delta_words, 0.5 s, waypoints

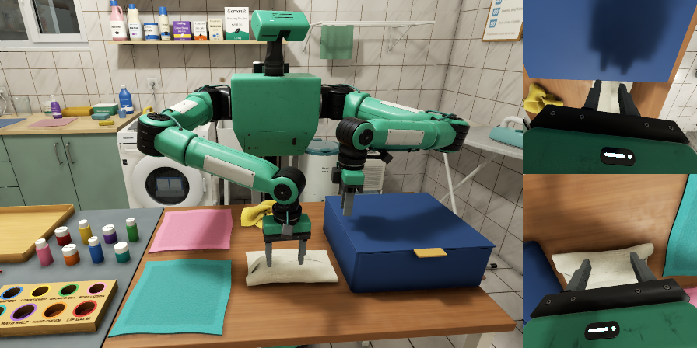R 58 502 632, 0 100 0, -99 0 -11, 70. L 228 409 731, 0 100 0, -8 0 -100, 30. Base. Camera 1391, 0 39 92, 100 0 0

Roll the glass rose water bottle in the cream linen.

R right 2 down 6 near 2 tipaway 1 cw 3 L right 0 B500500500
